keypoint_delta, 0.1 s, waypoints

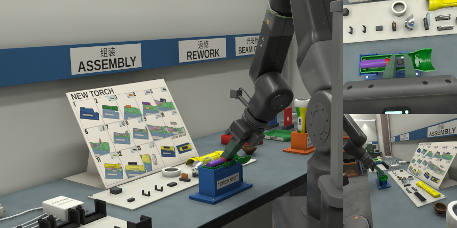R 140 341 1354, -47 78 41, 66 -1 75, 16. Base. Camera 1240, -1 16 99, 100 4 0

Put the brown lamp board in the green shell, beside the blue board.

R501496500498500500498500500 B500500500
